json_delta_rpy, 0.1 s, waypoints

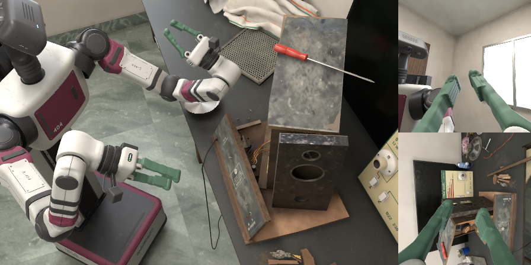R 581 -142 480, 80 34 -50, -50 -11 -86, 38. L 334 297 464, -83 -1 56, 18 94 29, 16. Camera 933 -522 1349, -33 48 -81, 88 46 -8

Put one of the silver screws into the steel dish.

{"right": {"position": {"x": 0.0, "y": 0.0, "z": 0.3}, "rotation": {"roll": 0.0, "pitch": -0.1, "yaw": 0.2}}, "left": {"position": {"x": 13.3, "y": 29.5, "z": -41.0}, "rotation": {"roll": -10.1, "pitch": -3.9, "yaw": -18.7}}}
